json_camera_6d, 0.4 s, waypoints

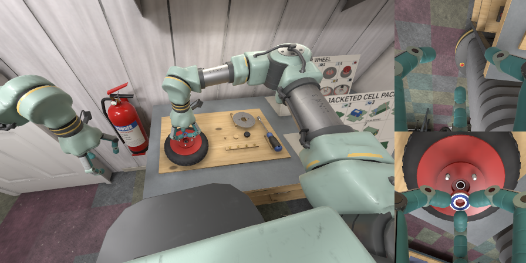R -52 16 573, 0 64 77, 27 74 -62, 22, tips 0 -21 133, 18 10 133, -13 8 132. L -315 90 457, 0 64 76, 70 -54 46, 70, tips 0 43 147, 37 -21 147, -37 -21 147. Base. Head -13 49. Camera 555, 0 -65 -76
{"right": {"position": [-0.052, 0.016, 0.573], "rotation": [0.963, -0.209, 0.172, 0.271, 0.737, -0.620], "gripper": 0.022, "thumb": [0.000, -0.021, 0.133], "index": [0.018, 0.010, 0.133], "middle": [-0.013, 0.008, 0.132]}, "left": {"position": [-0.315, 0.090, 0.457], "rotation": [-0.711, -0.538, 0.452, 0.703, -0.543, 0.459], "gripper": 0.070, "thumb": [0.000, 0.043, 0.147], "index": [0.037, -0.021, 0.147], "middle": [-0.037, -0.021, 0.147]}, "base": [0.000, 0.000, 0.000], "head": [-0.220, 0.861]}

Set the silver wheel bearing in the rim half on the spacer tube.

{"right": {"position": [-0.051, 0.036, 0.597], "rotation": [0.962, -0.219, 0.161, 0.271, 0.741, -0.614], "gripper": 0.007, "thumb": [0.000, -0.017, 0.132], "index": [0.013, 0.007, 0.130], "middle": [-0.011, 0.006, 0.131]}, "left": {"position": [-0.314, 0.090, 0.457], "rotation": [-0.711, -0.539, 0.451, 0.703, -0.542, 0.461], "gripper": 0.070, "thumb": [0.000, 0.043, 0.147], "index": [0.037, -0.021, 0.147], "middle": [-0.037, -0.021, 0.147]}, "base": [0.000, 0.000, 0.000], "head": [-0.220, 0.861]}
